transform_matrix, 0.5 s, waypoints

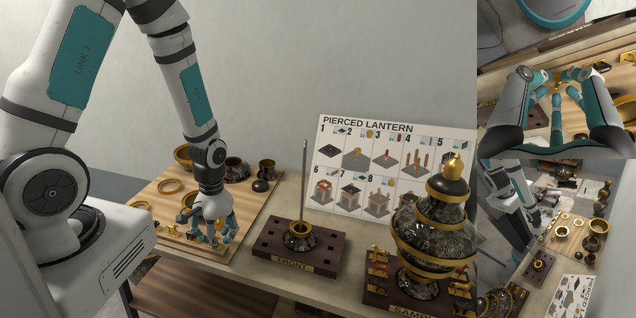R 372 -112 62, 0 0 -100, 96 27 0, 35, tips 0 -26 147, 25 -8 147, 15 21 146, -15 20 146, -24 -8 147. Base. Camera -187 -435 641, 80 36 -48, 38 -92 -5
matrix: -0.270 0.963 -0.002 0.372 0.963 0.270 -0.003 -0.112 -0.003 -0.003 -1.000 0.062; gripper: 0.035; thumb: 0.000 -0.026 0.147; index: 0.025 -0.008 0.147; middle: 0.015 0.021 0.146; ring: -0.015 0.020 0.146; little: -0.024 -0.008 0.147
base: 0.000 0.000 0.000

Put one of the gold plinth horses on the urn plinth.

matrix: -0.269 0.963 0.000 0.372 0.963 0.269 -0.004 -0.113 -0.004 -0.001 -1.000 0.050; thumb: 0.000 -0.025 0.147; index: 0.024 -0.008 0.147; middle: 0.015 0.021 0.147; ring: -0.015 0.021 0.147; little: -0.025 -0.008 0.147
